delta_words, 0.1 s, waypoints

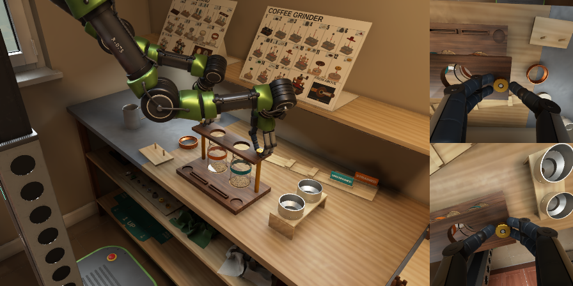R 156 601 947, 0 100 0, 52 0 -85, 21, tips 0 -19 144, 12 18 145, -12 20 146. L -43 599 1157, -1 100 0, -64 0 77, 25, tips 0 21 145, 12 -21 147, -12 -21 147. Base. Camera 1623, 0 52 85, 100 0 0

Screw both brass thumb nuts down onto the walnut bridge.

R right 0 tipaway 0 close 1t500501501i500499500m500499499 L left 1 down 1 ccw 1 open 1t500499500i500500500m500501500 B500499500
